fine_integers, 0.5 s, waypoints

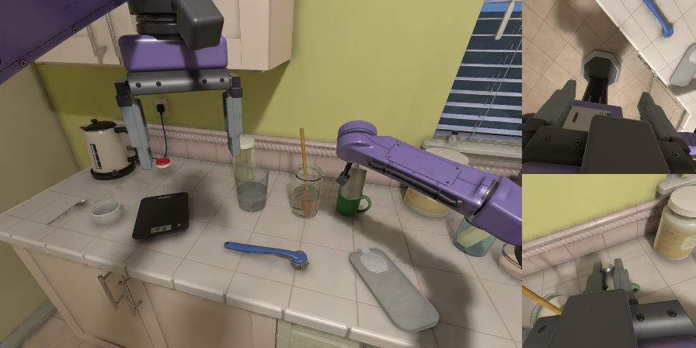R 650 -512 258, 61 -65 -46, -73 -69 0, 17. L 422 -39 432, 0 0 -100, 0 -100 0, 94. Head -19 30. Camera 135 -30 558, 82 -28 -51, -33 -95 0
65025,-51172,25838,21822,-9401,13340,1672,42214,-3877,43156,31409,0,36,9400,-3318,5299

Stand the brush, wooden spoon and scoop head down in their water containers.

69312,-54867,26961,18795,-8623,15730,0,42221,-3839,43153,31405,-3,24,9400,-3317,5309
